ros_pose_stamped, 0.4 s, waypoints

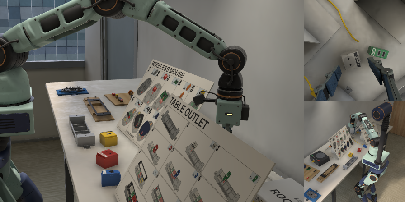R 579 -354 74, 0 -1 -100, 49 87 -1, 72. Base. Camera 94 -1152 502, 31 91 -27, 95 -32 3
pose: {position: {x: 0.5785, y: -0.3539, z: 0.0744}, orientation: {x: 0.251, y: 0.968, z: -0.004, w: 0.001}}
gripper: {position: 0.0725}
base: {forward: 0.0000, left: 0.0000, turn_left: 0.000}

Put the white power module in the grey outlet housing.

pose: {position: {x: 0.5786, y: -0.3540, z: 0.0433}, orientation: {x: 0.252, y: 0.968, z: -0.004, w: 0.001}}
base: {forward: 0.0001, left: 0.0000, turn_left: 0.000}
